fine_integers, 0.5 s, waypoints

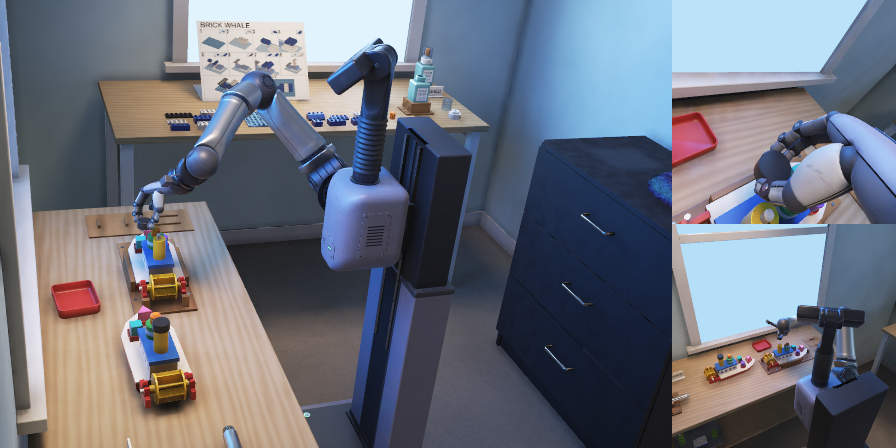R 534 -88 173, 33 19 -93, 50 -87 0, 26, tips 13 19 104, 20 58 105, 5 58 105, -9 36 47. Base. Camera 757 1561 1063, -34 -82 -46, -94 33 11
53420,-8769,17327,-28848,-7757,-5685,2611,1304,1936,10436,2014,5789,10494,512,5826,10501,-899,3597,4693,0,0,0

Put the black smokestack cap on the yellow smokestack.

50368,-7436,16920,-28921,-7769,-5518,1146,1305,3036,10136,1914,5239,10394,512,5176,10300,-902,3600,4686,8,18,-1
